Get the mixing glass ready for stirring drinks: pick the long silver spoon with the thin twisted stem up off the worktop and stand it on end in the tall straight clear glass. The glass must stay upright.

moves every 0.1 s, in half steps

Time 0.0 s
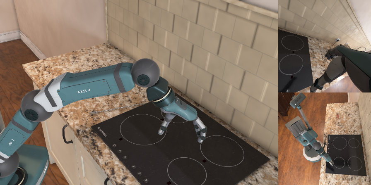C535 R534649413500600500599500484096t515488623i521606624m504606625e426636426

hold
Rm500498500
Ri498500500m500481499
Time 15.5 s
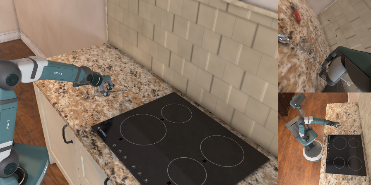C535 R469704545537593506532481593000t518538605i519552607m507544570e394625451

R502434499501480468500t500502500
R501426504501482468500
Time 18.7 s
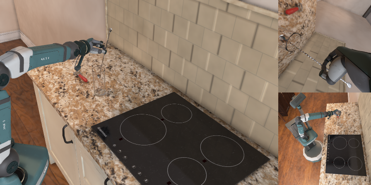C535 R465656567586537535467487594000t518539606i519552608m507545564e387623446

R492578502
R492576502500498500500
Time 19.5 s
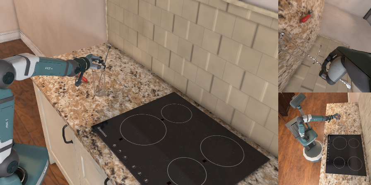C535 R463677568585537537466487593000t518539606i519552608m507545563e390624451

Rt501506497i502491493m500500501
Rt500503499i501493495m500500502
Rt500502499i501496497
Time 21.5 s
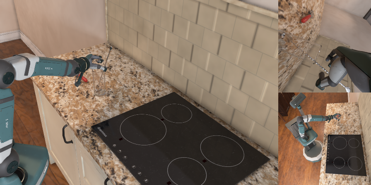C535 R462677568585537537466487593029t516517607i516578608m506544574e390624451

R478494490500498500500
R464490484500496500500
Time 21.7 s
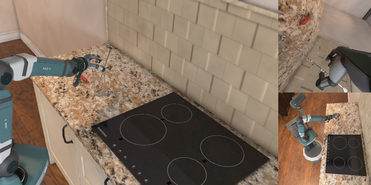C535 R460677567585537537465487593029t516517607i516578608m506544574e388624449

R452486479498494501500
R439478473495492504500
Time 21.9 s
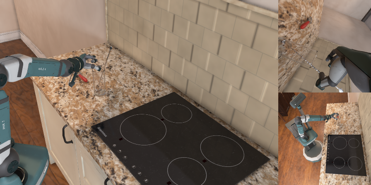C535 R454675564584538539462488592029t516517607i516578608m506544574e386623445

R430474469492492507500
R432472471490492509500
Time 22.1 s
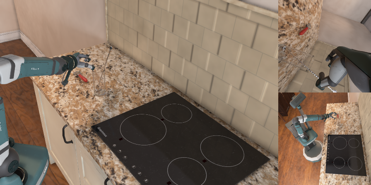C535 R448673562582540541460489591029t516517607i516578608m506544574e383622439

R442476476488492510500
R457480482490494507500
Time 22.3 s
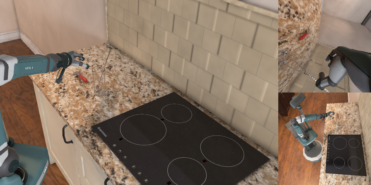C535 R442670559579545541458491590029t516517607i516578608m506544574e380622434

R469484489493496504500
R484492495497498503500
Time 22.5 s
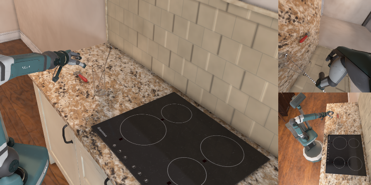C535 R438669557578547541457493590029t516517607i516578608m506544574e379622431

hold
hold
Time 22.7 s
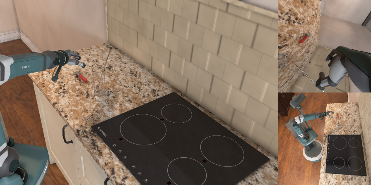C535 R438668557577548541456493590029t516517607i516578608m506544574e379622431

hold
hold
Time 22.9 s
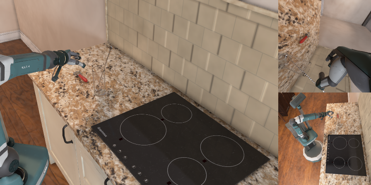C535 R437668557577548541456493590029t516517607i516578608m506544574e379622431

hold
hold
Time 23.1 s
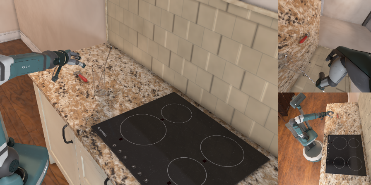C535 R438668557577548541456493590029t516517607i516578608m506544574e379622431

hold
hold
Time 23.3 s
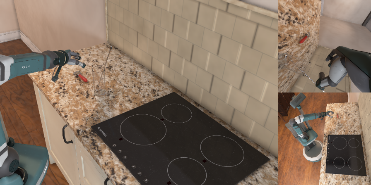C535 R438668557577548541456493590029t516517607i516578608m506544574e379622431

done
